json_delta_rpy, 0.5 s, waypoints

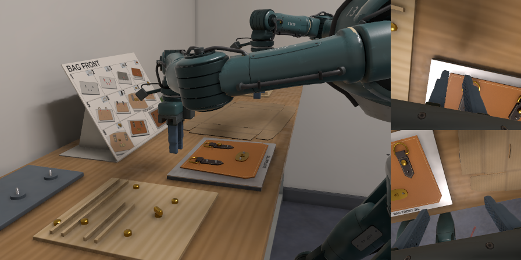R 338 -270 167, 0 0 -100, 0 -100 0, 92. L 502 23 71, 1 0 -100, 0 -100 0, 24. Base. Camera 188 841 371, 29 -91 -28, -95 -30 -1

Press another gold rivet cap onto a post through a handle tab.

{"right": {"position": {"x": 0.2, "y": 0.1, "z": -0.2}}, "left": {"position": {"x": 48.7, "y": 125.5, "z": -10.8}, "rotation": {"roll": 0.2, "pitch": 0.1, "yaw": 0.1}}, "base": {"forward": 0.0, "left": -0.1, "turn_left": 0.0}}
